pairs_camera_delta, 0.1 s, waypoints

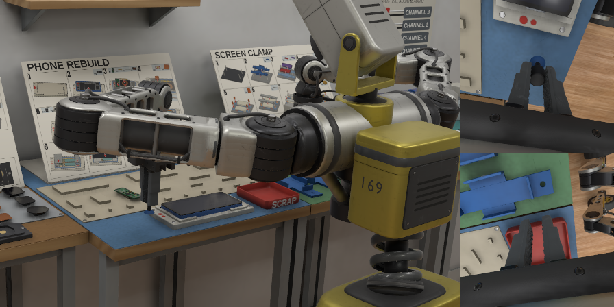R 170 10 1803, -6 96 28, 60 26 -76, 14. L -164 89 1559, -7 96 29, 60 27 -75, 16. Base. Camera 602, 6 -96 -28

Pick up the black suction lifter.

R: position x=+0 y=+0 z=+0 rotation rx=+0.1 ry=-0.2 rz=-0.2 | L: position x=+18 y=-10 z=+8 rotation rx=-0.1 ry=+0.1 rz=+0.0 grip=-16 | base forward=-1 left=+0 turn_left=+0.0
